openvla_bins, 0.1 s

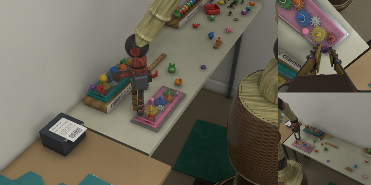R 2 61 1330, 3 78 62, 23 60 -77, 23. Base. Camera 931, -2 -78 -62

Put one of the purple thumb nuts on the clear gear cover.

128 128 128 128 130 129 74 128 128 128
